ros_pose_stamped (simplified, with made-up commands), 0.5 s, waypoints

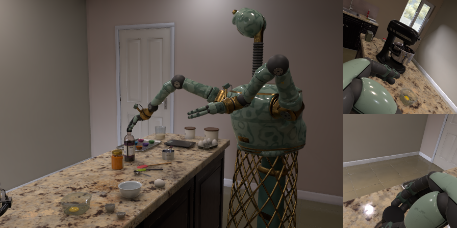R 339 -636 993, 55 -24 -80, -40 -92 0, 24, tips 13 19 105, 17 55 105, 3 55 105. L 373 -44 1159, 44 -84 -32, -88 -47 2, 81, tips 13 10 103, 18 -89 104, 3 -89 105. Camera 1181 894 1347, -59 -79 -15, -80 59 0
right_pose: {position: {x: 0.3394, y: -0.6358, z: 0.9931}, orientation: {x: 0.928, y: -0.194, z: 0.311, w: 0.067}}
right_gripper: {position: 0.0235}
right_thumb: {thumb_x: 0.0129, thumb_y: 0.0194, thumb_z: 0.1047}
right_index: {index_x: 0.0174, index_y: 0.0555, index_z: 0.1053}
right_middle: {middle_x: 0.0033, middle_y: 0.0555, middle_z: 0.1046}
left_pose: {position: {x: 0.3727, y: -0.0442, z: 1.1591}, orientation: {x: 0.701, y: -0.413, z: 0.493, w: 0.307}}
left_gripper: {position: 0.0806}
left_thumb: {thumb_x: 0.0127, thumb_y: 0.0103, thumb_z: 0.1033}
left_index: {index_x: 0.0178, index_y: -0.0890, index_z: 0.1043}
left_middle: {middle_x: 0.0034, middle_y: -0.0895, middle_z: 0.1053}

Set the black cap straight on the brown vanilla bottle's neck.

right_pose: {position: {x: 0.3393, y: -0.6355, z: 0.9844}, orientation: {x: 0.928, y: -0.195, z: 0.311, w: 0.066}}
right_gripper: {position: 0.0089}
right_thumb: {thumb_x: 0.0134, thumb_y: 0.0265, thumb_z: 0.1035}
right_index: {index_x: 0.0170, index_y: 0.0507, index_z: 0.1042}
right_middle: {middle_x: 0.0035, middle_y: 0.0542, middle_z: 0.1046}
left_pose: {position: {x: 0.3731, y: -0.0447, z: 1.1589}, orientation: {x: 0.701, y: -0.413, z: 0.494, w: 0.307}}
